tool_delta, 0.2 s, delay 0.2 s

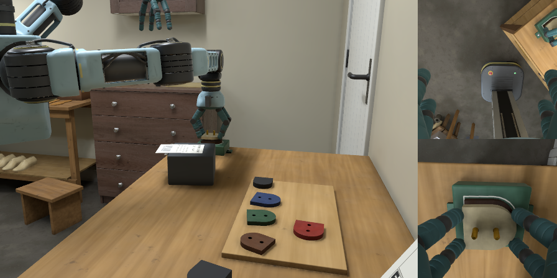R 7 276 1125, 0 100 0, 98 0 -21, 47, tips 19 -31 131, 19 32 131, -19 32 131, -19 -33 131. L -179 -50 1291, 0 100 0, 57 0 -82, 112, tips 19 66 131, 19 -66 131, -19 -66 131, -19 66 131. Base. Camera 335, 0 25 97, 100 0 0

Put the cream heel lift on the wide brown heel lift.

R499500507500500500485t500503499i500495499m500495499r500505499 L500500500 B500500500
